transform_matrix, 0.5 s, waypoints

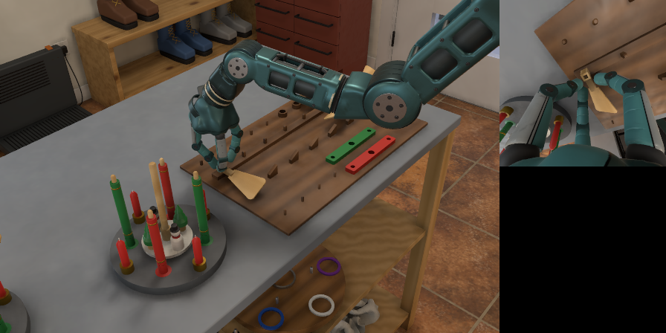R 498 327 51, 0 -1 -100, -69 -72 1, 15, tips 0 -9 153, 26 15 152, -8 4 153. Base. Camera -298 685 690, 70 -38 -60, -51 -86 -5
matrix: 0.721 -0.693 -0.003 0.498 -0.693 -0.721 -0.006 0.327 0.002 0.007 -1.000 0.051; gripper: 0.015; thumb: 0.000 -0.009 0.153; index: 0.026 0.015 0.152; middle: -0.008 0.004 0.153
base: 0.000 0.000 0.000

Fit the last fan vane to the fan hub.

matrix: 0.717 -0.697 -0.003 0.498 -0.697 -0.717 0.001 0.329 -0.003 0.001 -1.000 0.037; gripper: 0.014; thumb: 0.000 -0.008 0.153; index: 0.026 0.015 0.151; middle: -0.007 0.004 0.153
base: 0.001 0.000 0.000
